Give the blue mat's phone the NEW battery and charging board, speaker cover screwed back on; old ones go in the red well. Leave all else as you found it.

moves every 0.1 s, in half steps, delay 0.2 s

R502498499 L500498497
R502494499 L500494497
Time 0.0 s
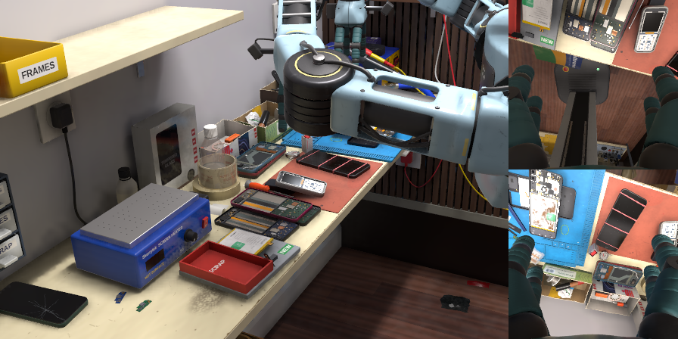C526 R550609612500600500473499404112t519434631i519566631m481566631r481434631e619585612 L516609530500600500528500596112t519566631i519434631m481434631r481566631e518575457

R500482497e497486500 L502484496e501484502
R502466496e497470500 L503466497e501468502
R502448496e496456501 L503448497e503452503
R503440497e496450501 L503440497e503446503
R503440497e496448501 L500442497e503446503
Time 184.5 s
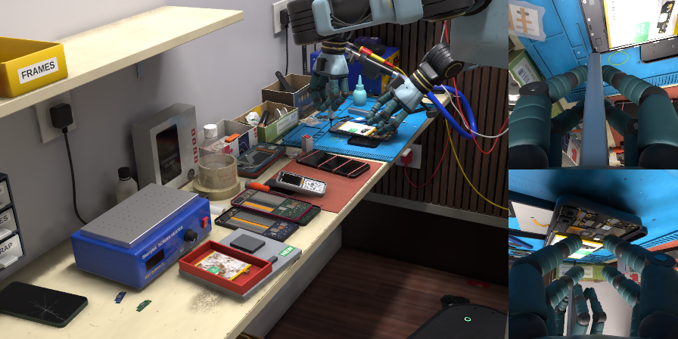C526 R569656634428570506493501400019t519482631i519517631m481518631r481482631e678608660 L538645643486599492561502421007t519513631i519490631m481496629r481506630e526576575

Ri500501500 L498508508498556501500
L499512503500520500500
L498514501
Rt503496502
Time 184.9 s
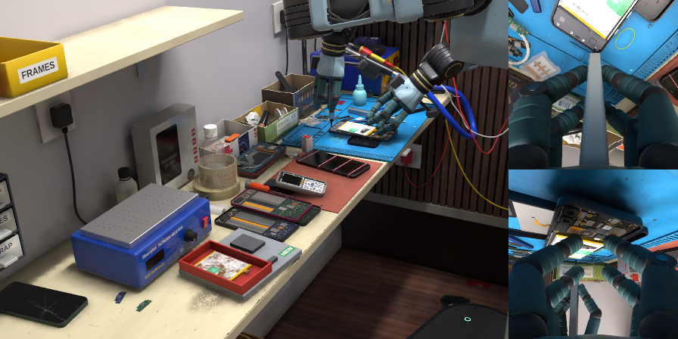C526 R569656634429570506493501400019t519483631i519518631m481518631r481482631e678608660 L538646645484599502500502400007t519513631i519490631m481496629r481506630e524574573

hold
hold
Rt503495502 L501508497498476501500
L500508493498448501500
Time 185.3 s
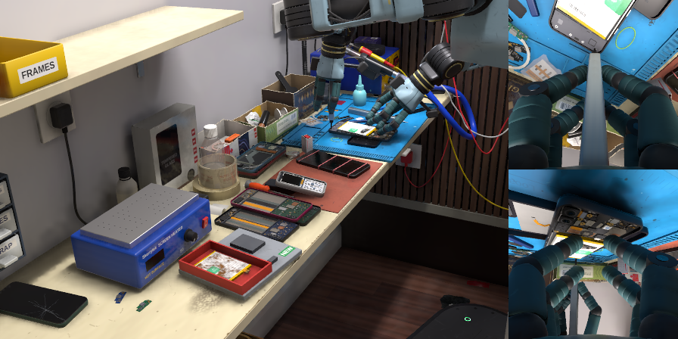C526 R569656634428570506493502400019t519482631i519518631m481518631r481482631e678608659 L538647645484599502497502400007t519513631i519490631m481496629r481506630e524574573

L503508486500410500500
L506508482500382500500e514524508
L507508481500362500500e516528507
L513508483500354500500
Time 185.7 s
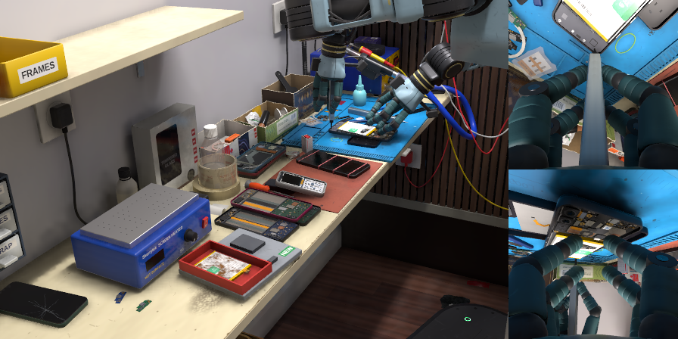C526 R569656634428570506493502400019t519482631i519518631m481518631r481482631e678608659 L538647644484599498520502402007t519513631i519490631m481496629r481506630e525575574

L517508485498350501500
L519508489497350499500
L521508492499350498500
Ri500501501 L522508498499352498500
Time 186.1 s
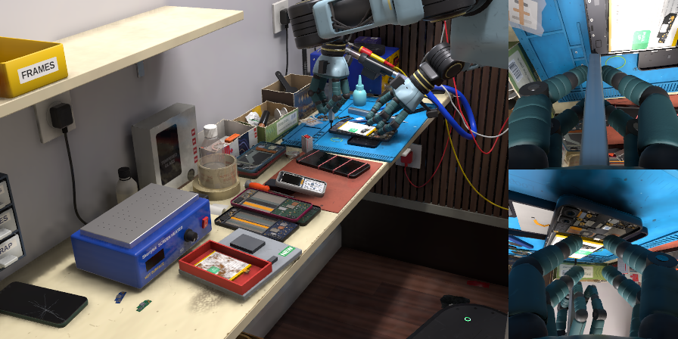C526 R569656634429570506493502400019t519482631i519518631m481518631r481482631e678608659 L540647641490599488584502446007t519513631i519490631m481496629r481506630e527579575

L522508501499352498500
L521506508497350499500
L519508512497350499500t499486494i501526486
Ri500502500 L516508514499350498500e502530485
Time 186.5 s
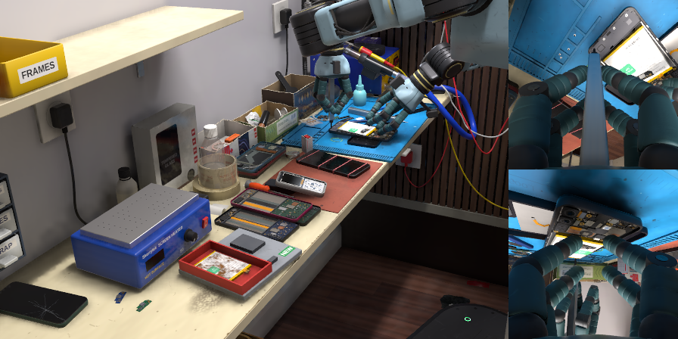C526 R569656634428570506493502400019t519482631i519517631m481518631r481482631e678608659 L543647640503599485596501527007t519512631i519489631m481496629r481506630e528582575

L513508518499350498500i501526486e501532478
L510508520499350498500i501526486e502532476
L505508520500350496500i501525486
L499508522500350496500i501525486
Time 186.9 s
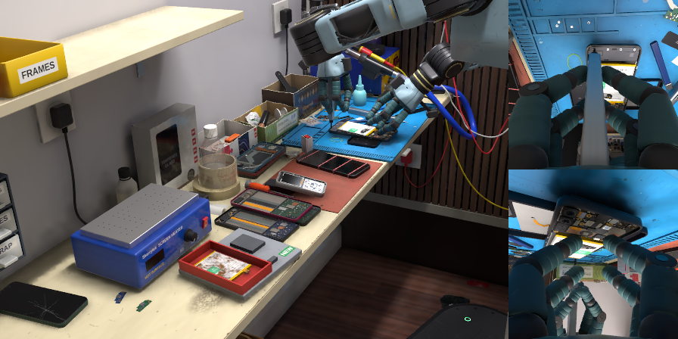C526 R569656634428570506493502400020t519482631i519518631m481518631r481482631e678608659 L547647642513599492544501590007t518513631i519490631m481496629r481506630e528586572

Ri500502501 L496508521501350497500
L493508519501352497500
L489508516501352497500
L484508512501352497500
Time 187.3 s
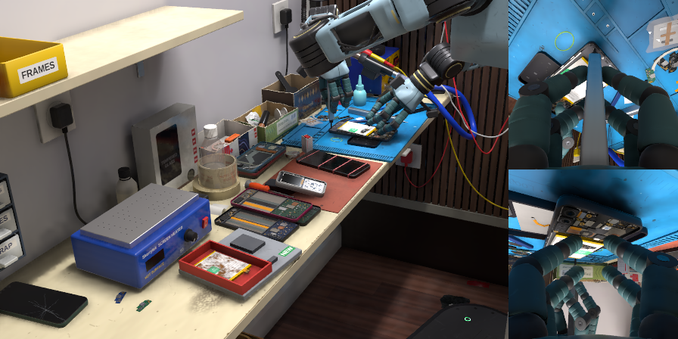C526 R569656634429570506493502400020t519482631i519518631m481518631r481482631e678608659 L547647646514599505461501592007t518513631i519490631m481496629r481506630e528590569

L479508508501350497500
Rt503495501 L477508505501350497500
L477508500501350497500e522532494
L477508497501354497500
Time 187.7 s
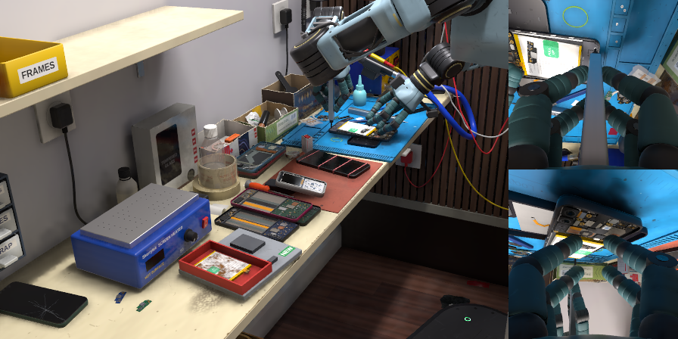C526 R569656634429570506493502400020t519482631i519518631m481518631r481482631e678608659 L545647649505599514406500533007t518513631i519490631m481496629r481506630e528594566

L481508493502372499500
L486506492502400499500
L492502495500436500500
L496496498500472500500
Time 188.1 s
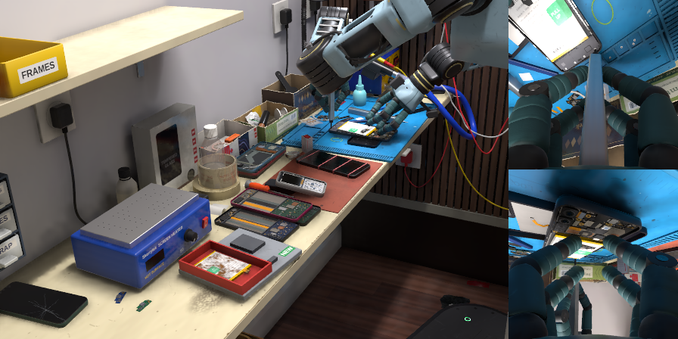C526 R569656634428570506493501400020t519481631i519518631m481518631r481482631e678608659 L541647649494599514411501454007t518513631i519490631m481496629r481506630e532598566

Rt503496502 L501492502500512500500
L505490504500548500500
L511492507500590500500
L515496505500622500500
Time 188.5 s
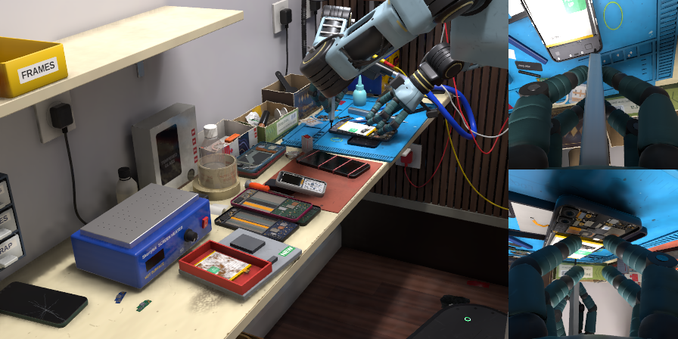C526 R569656634428570506493501400020t519482631i519518631m481518631r481482631e678608660 L540646649491599513425501434007t518513631i519490631m481496629r481506630e533599566

Rt503496502 L518500503500642500500
L521500499500650500500
L520500495500652500500
L520500490499652498500
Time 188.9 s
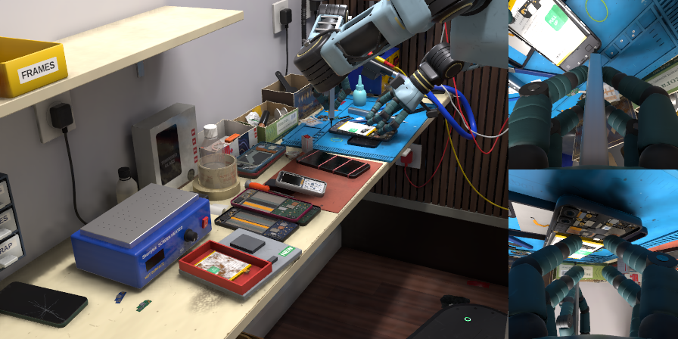C526 R569656634428570506493501400020t519482631i519518631m481518631r481482631e678608660 L543645650499599516401501489007t518513631i519490631m481496629r481506630e530596565

L516500488499652498500
L513500483499654498500
L508500479502654499500
L503500477502654499500
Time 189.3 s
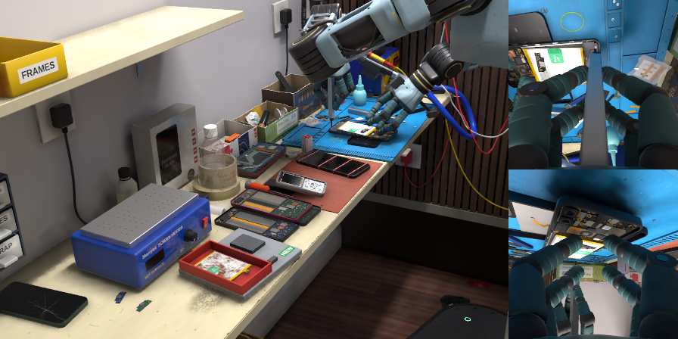C526 R569656634429570506493501400020t519482631i519518631m481518631r481482631e678608660 L547645648511599510427501569007t518513631i519490631m481496629r481506630e527591567

L500500477500652500500
L495500477500652500500
Ri500502501 L489500478500654500500e505480523
L484500482500654500500e505480523
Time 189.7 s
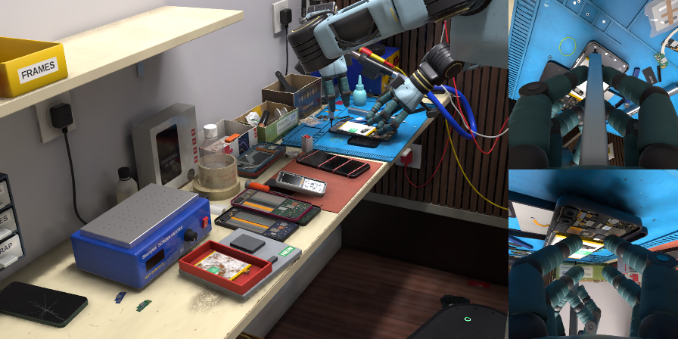C526 R569656634429570506493501400020t519482631i519518631m481518631r481482631e678608659 L547645644516599498507501600007t518513631i519490631m481496629r481506630e527587570

L482500485498654501500e505482520
L480502491498654501500
L479502496498654501500
L477502500500652500500
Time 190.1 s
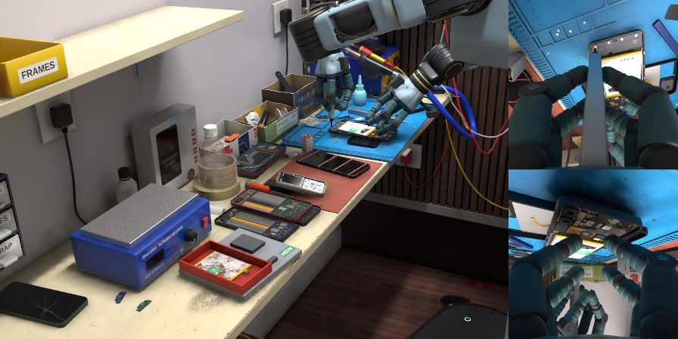C526 R569656634429570506493501400020t519482631i519518631m481518631r481482631e678608660 L545645640508599487581501558007t518513631i519490631m481496629r481506630e528583574

Rt503496502 L477500505500652500500
L479500508500652500500
Rt503496503 L481500511498652501500
L482498516498654501500t501485494i499525486
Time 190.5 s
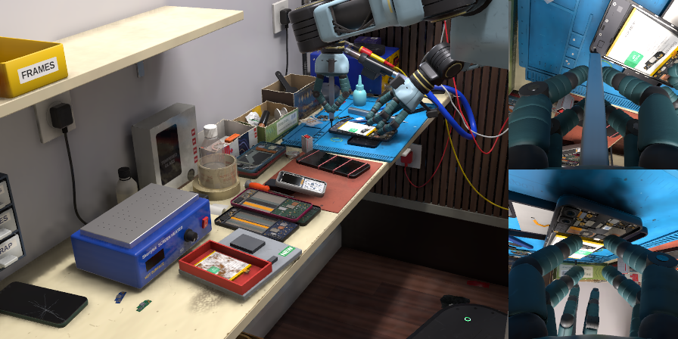C526 R569656634428570506493501400020t519482631i519518631m481518631r481482631e678608660 L541645640494599486597502474007t518513631i519490631m481496629r481506630e527580575

Ri500502501 L486498520497654499500
Rt503495502 L489500521499644498500
Rt503494502i500501501 L496504516500604500500
L500508507
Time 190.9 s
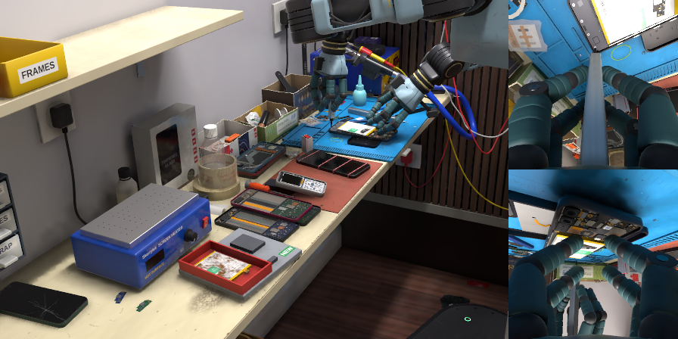C526 R569656634429570506493502400020t518483632i519519631m481518631r481482631e678608660 L538645643485599495542502409007t519513631i519490631m481496629r481506630e525576574

Rt503494501 L502512503499522503500
L501514502
Ri500502500
L500508500
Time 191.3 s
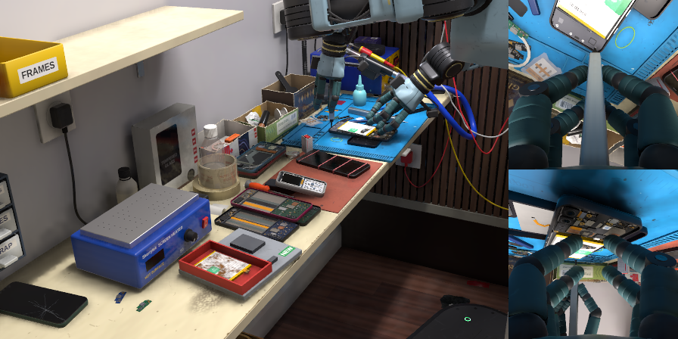C526 R569656634429570506493501400020t518482632i519518632m481518631r481482631e678608660 L538646645483599502497502400007t519513631i519490631m481496629r481506630e524574574

hold
hold
L497508495499474498500
L498508492499448498500
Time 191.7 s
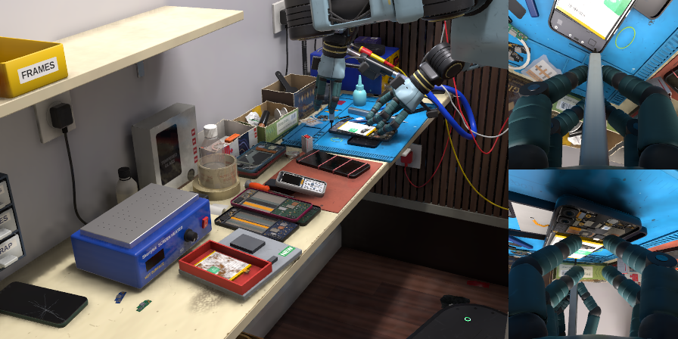C526 R569656634428570506493501400020t518482631i519518631m481518631r481482631e678608660 L538647646483598502496501400007t519513631i519490631m481496629r481506630e524575574

Rt503496502 L501508486500410500500
L503508482500382500500e514522508
L506508480500362500500e516528507
L511508479500354500500
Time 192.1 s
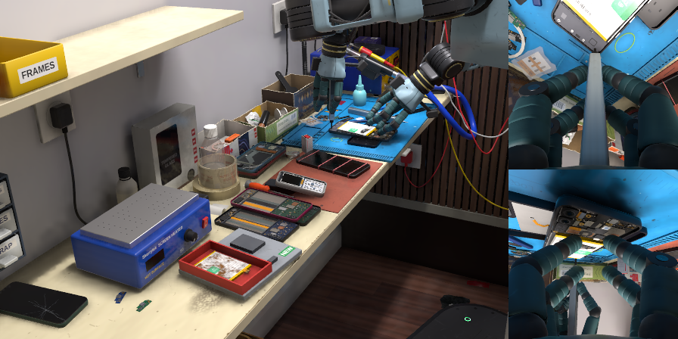C526 R569656634428570506493501400020t518482631i519518631m481518631r481482631e678608659 L538647644484599498520501402007t519513631i519490631m481496629r481506630e525575575

L516508483498350501500
L518508487498350501500
L521508492497350499500
L521508496497350499500
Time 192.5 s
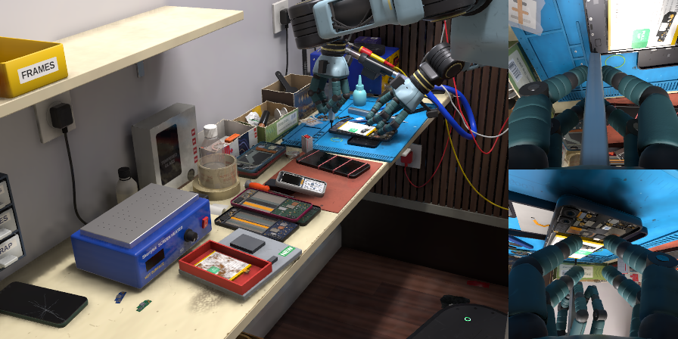C526 R569656634428570506493501400020t518482631i519518631m481518631r481482631e678608659 L540647641490599488584501445007t519513631i519490631m481496629r481506630e527579575

L522508501497350499500
L520508506497350499500
L520508509499352498500
Ri500502501 L517508513499352498500e501532478
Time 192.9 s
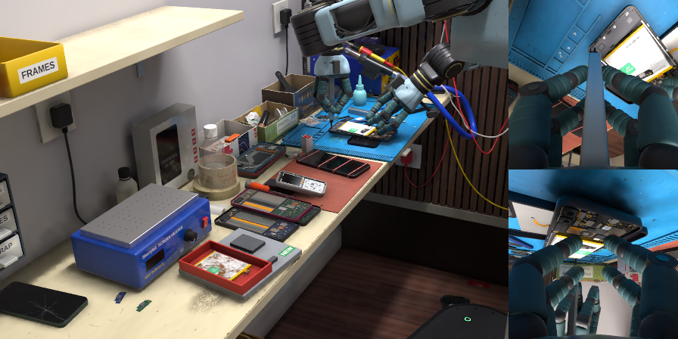C526 R569656634428570506493501400020t518482631i519518631m481518631r481482631e678608659 L543647640503599484596501527007t519513631i519490631m481496629r481506630e528582575

L514508515499350498500
L509508518498350497500
Rt503495501 L504508518498350497500
L498508520498350497500
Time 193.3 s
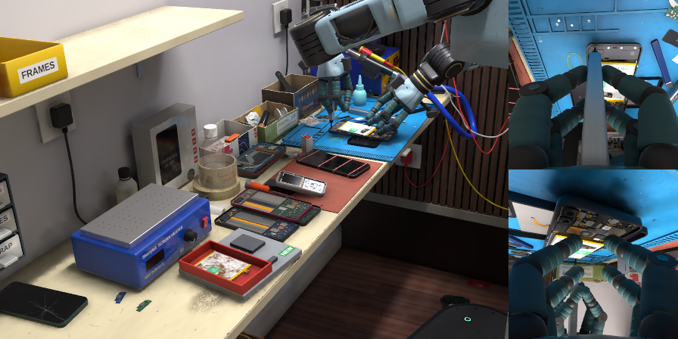C526 R569656634428570506493501400020t518482631i519518631m481518631r481482631e678608659 L547647642514599493544501590007t519513631i519490631m481496629r481506630e528587572

L495508519501350497500
L490506518501350497500
Rt503496502 L486506516501350497500
L482508513500350496500e511530484
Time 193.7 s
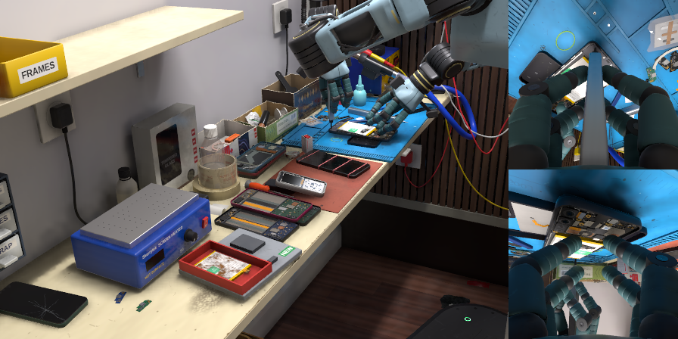C526 R569656634428570506493501400020t519481631i519518631m481518631r481482631e678608659 L548647646515599506462500592007t519513631i519490631m481496629r481506630e527590568

L480508510501350497500e516532488
Rt503496502 L478508506501350497500
L476508503499350498500
L477508497501354497500
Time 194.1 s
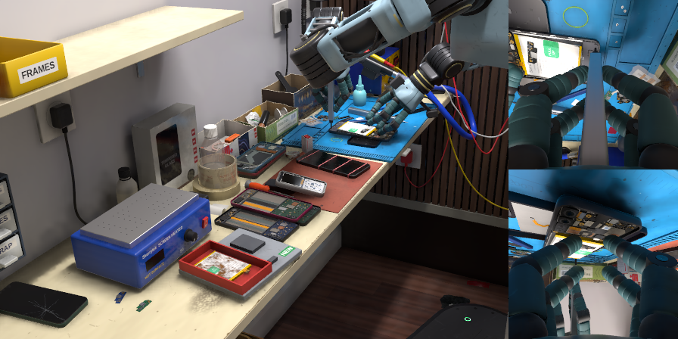C526 R569656634428570506493501400020t519482631i519518631m481518631r481482631e678608660 L545647649506599516405500533007t519513631i519490631m481496629r481506630e528594565

Rt503496502 L482508494500374500500
L487508494500400500500
L492502495500438500500
L496496498500472500500
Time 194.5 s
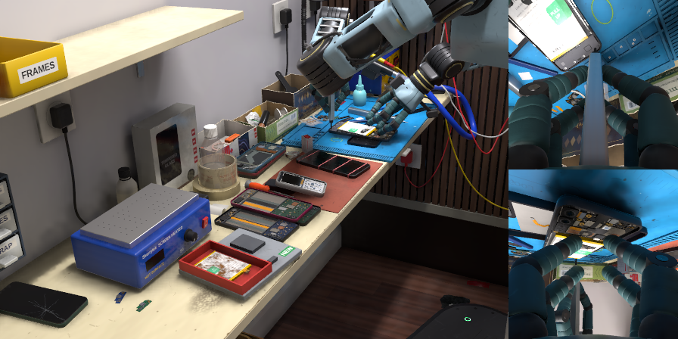C526 R569656634428570506493501400020t518482631i519518631m481518631r481482631e678608659 L541647649493599515411501454007t519513631i519490631m481496629r481506630e532598565

L503492501500512500500
L507490503500548500500
L512494504500590500500
L516498504500622500500
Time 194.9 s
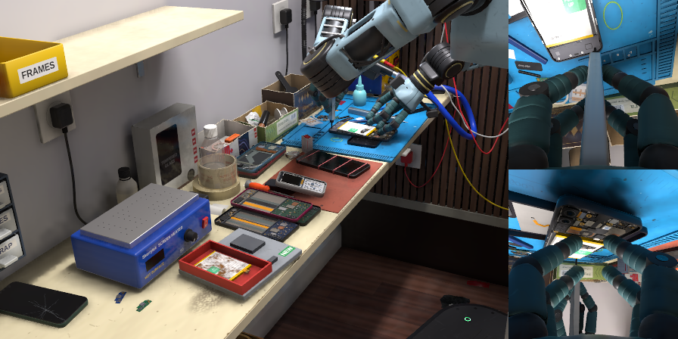C526 R569656634428570506493501400020t518482631i519518631m481518631r481482631e678608659 L540646649490599513425501434007t519513631i519490631m481496629r481506630e533599566

L522500505500642500500
L521500504501650497500
L522500501499652498500
L520500495499652498500
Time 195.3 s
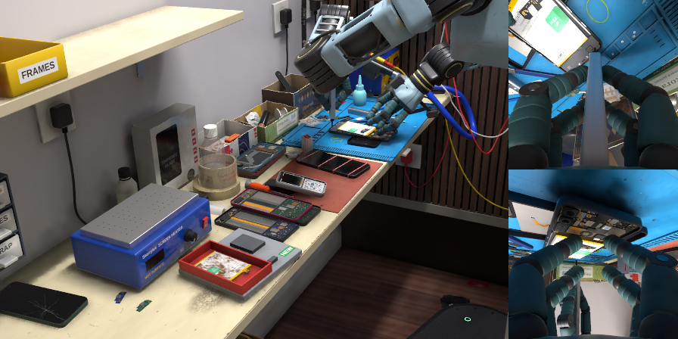C526 R569656634429570506493501400020t518482631i519518631m481518631r481482631e678608659 L543645649498599517401500489007t519513631i519490631m481496629r481506630e530596565

L520498490502652499500
L515498486502654499500
L511500484500654500500
L507500484500654500500e509480530
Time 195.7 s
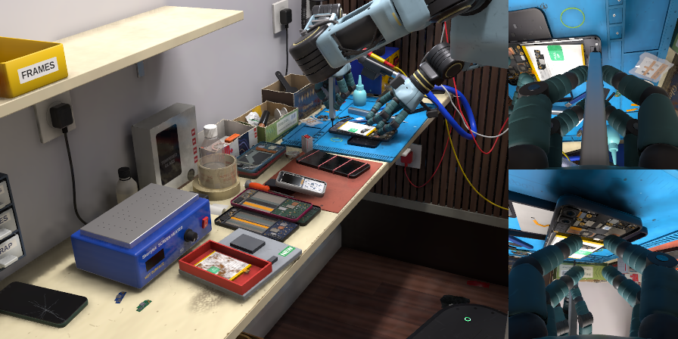C526 R569656634429570506493501400020t518482631i519518631m481518631r481482631e678608659 L547645648512599511427501569007t519513631i519490631m481496629r481506630e528592567

L504500484500652500500
L498500485499652498500
Rt504496501 L493500485500652500500
L488500488500654500500
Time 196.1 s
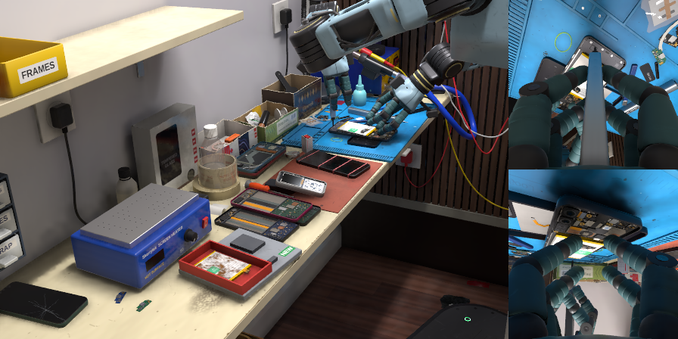C526 R569656634429570506493501400020t518482631i519518631m481518631r481482631e678608660 L549645645516599498507501600007t519513631i519490631m481496629r481506630e528588572

L484500493500654500500
L481500495500654500500
Rt503496502 L479500501500654500500
L480500505500652500500
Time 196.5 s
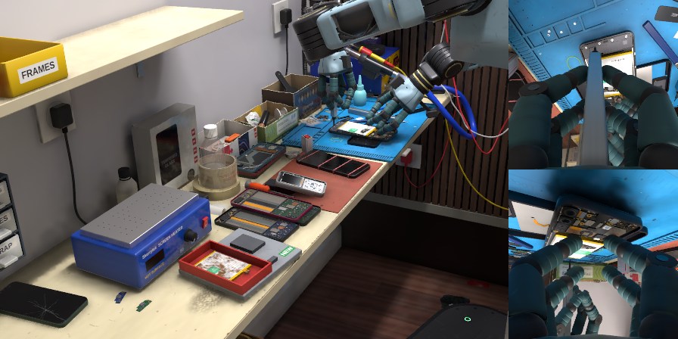C526 R569656634428570506493501400020t519482631i519518631m481518631r481482631e678608660 L547645643509599486581501558007t519513631i519490631m481496629r481506630e530583576

L480502510498652501500
L481502511498652501500
L481500514500654500500
L484500517500654500500
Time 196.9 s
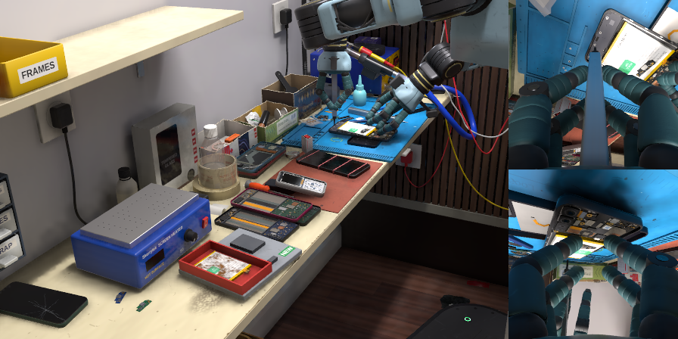C526 R569656634428570506493501400020t519482631i519518631m481518631r481482631e678608660 L543645644495599484597501475007t519513631i519490631m481496629r481506630e530579579

L489500521500654500500e484486489
Rt503495502 L494502520500644500500e483492484
L498504515500604500500
L498506508
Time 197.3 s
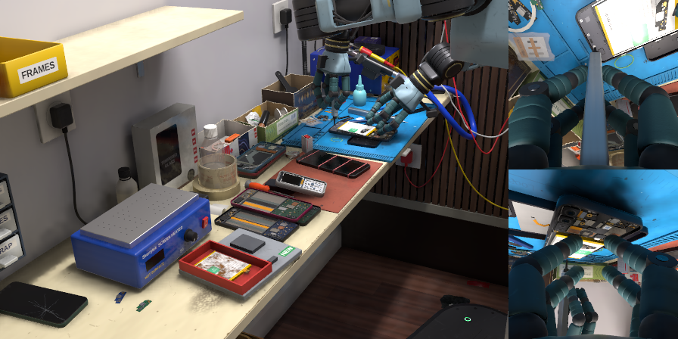C526 R569656634428570506493501400020t519482631i519518631m481518631r481482631e678608660 L540645647484599494542501409007t519513631i519490631m481496629r481506630e528576578

L499510503500520500500
L500512500
Ri500501500 L500510500
L500506500500500500500
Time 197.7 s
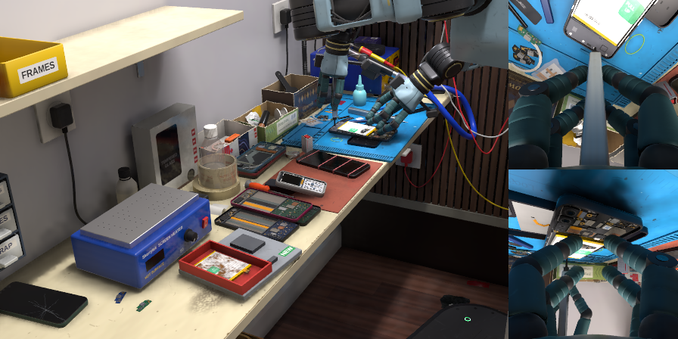C526 R569656634428570506493501400020t519482631i519518631m481518631r481482631e678608660 L540646649483599502498501400007t519513631i519490631m481496629r481506630e527576577

hold
Rt502495502
Rt502495503
hold
L499502498
L499494498
Ri500501501 L497490499
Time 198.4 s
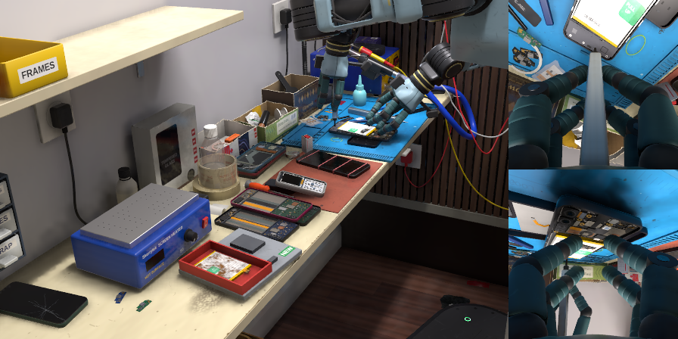C526 R569656634429570506493502400020t518482632i519518631m481518631r481482631e678608659 L540647649483599502497502400007t519513631i519490631m481496629r481506630e527576577

L498490501499500503500
hold
Rt503495501 L498502501
L498508501
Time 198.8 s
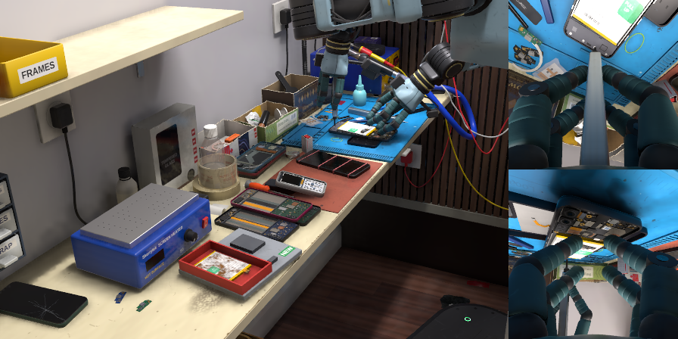C526 R569656634429570506493501400020t518482632i519518631m481518631r481482631e678608659 L540645649482598502497501400007t519513631i519490631m481496629r481506630e527575577

L498516501
L498516501
Li501525486
Rt504495501 L500508500t499485493i501525486
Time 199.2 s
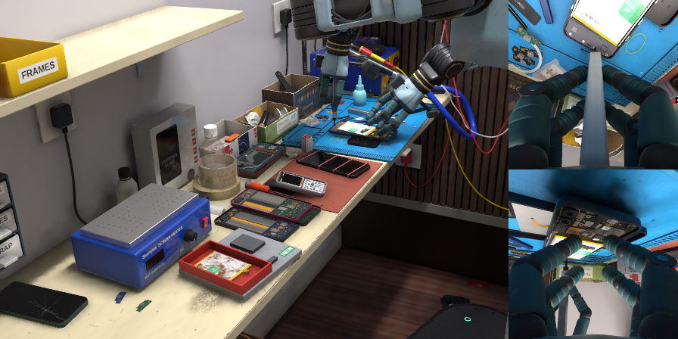C526 R569656634429570506493501400020t518481631i519518631m481518631r481482631e678608660 L540647650482598502497501400007t519513631i519490631m481496629r481506630e527575577

Rt504496501 Li501525486
L498508501i501525486
Li501525486
Li501525486
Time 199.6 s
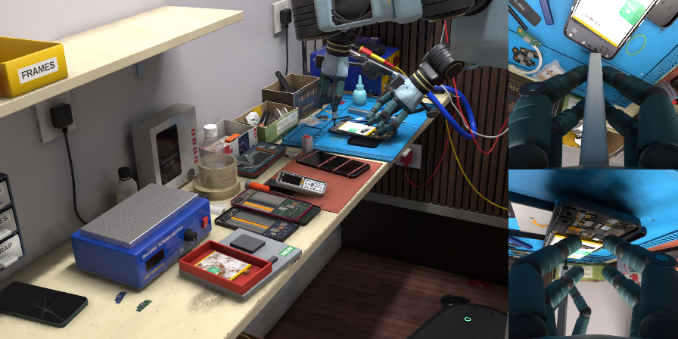C526 R569656633428570506493501400020t519481631i519517631m481518631r481482631e678608660 L541647650482598502497501400007t518513631i519490631m481496629r481506630e528576578

Ri500502501 L497508499500496500500i501524487
L496508498500478500500i501524487
Rt503497502 L496508493500450500500i501524486
Ri500503501 L499508487500412500500
L503506482499382503500
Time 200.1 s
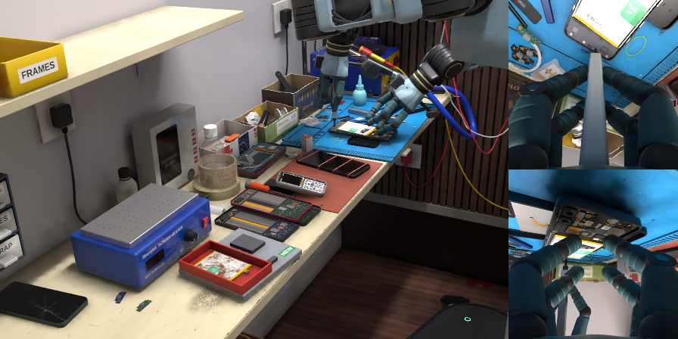C526 R569656633428570506493501400020t519481631i519517631m481518631r481482631e678608660 L540647649482598501503501400007t518513631i519490631m481496629r481506630e528576578

L506506480498362501500
L510506482498354501500
L514506484498352501500
L516506488498352501500
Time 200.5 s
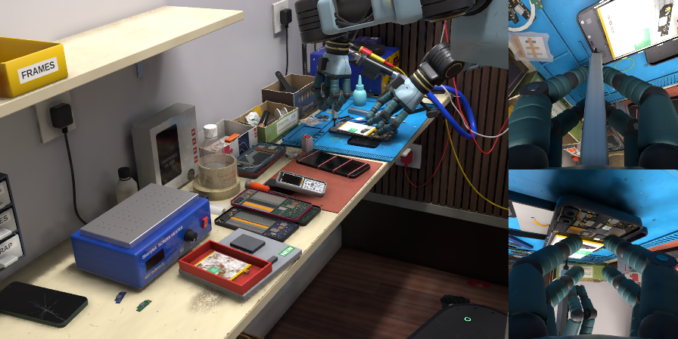C526 R569656634428570506493501400020t519482631i519518631m481518631r481482631e678608660 L541647646486598490563501422007t518513631i519490631m481496629r481506630e530577579

L516506492498352501500
L517506497498352501500
L520506502498350501500e504528488
L518506506498350501500
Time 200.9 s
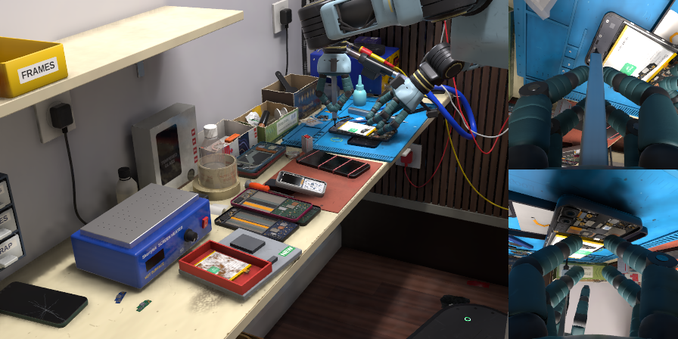C526 R569656634428570506493501400020t519482631i519518631m481518631r481482631e678608660 L544647644498598482600501495007t518513631i519490631m481496629r481506630e532580580

L517508508500350500500
Ri500502500 L514508512500352500500
L511508514500352500500
L508506516499352498500
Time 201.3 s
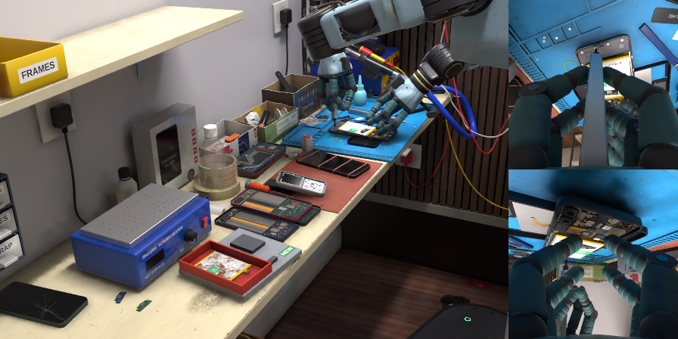C526 R569656634428570506493501400020t519482631i519518631m481518631r481482631e678608660 L548647645512598487570501572007t518513631i519490631m481496629r481506630e532584578

L503506520499350498500
L501506521501350497500e497532472
Ri500501501 L496506521501350497500
Rt503495502 L493506519501352497500
